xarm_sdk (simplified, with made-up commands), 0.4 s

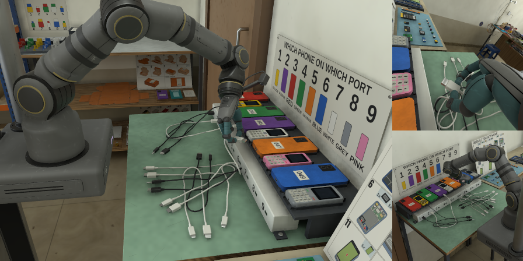R 501 -64 111, 27 -27 -93, -71 -71 0, 5, tips 14 26 90, 17 50 92, 5 38 53. Base. Camera 298 -731 502, 14 88 -46, 99 -14 1
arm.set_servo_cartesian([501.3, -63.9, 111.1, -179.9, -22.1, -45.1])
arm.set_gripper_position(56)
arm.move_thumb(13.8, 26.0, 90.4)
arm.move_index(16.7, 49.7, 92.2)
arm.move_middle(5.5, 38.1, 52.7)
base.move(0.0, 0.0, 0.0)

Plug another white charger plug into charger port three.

arm.set_servo_cartesian([498.5, 9.5, 114.4, -180.0, -22.2, -24.8])
arm.set_gripper_position(0)
arm.move_thumb(17.5, 39.4, 84.0)
arm.move_index(17.6, 36.2, 83.6)
arm.move_middle(5.5, 38.0, 52.9)
base.move(0.2, 0.2, 0.0)
